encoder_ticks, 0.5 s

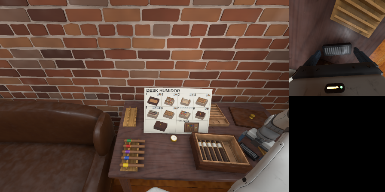R joints 34 38 103 0 39 12, 506 -299 37, 0 0 -100, -72 -70 0, 110. Torso joints 445. Base. Camera 5 175 707, 74 22 -64, 29 -96 0
2433,2484,3221,2048,2490,2185,110,445,0,0,2048

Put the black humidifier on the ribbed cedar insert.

2433,2503,3223,2048,2469,2188,88,445,0,0,2048
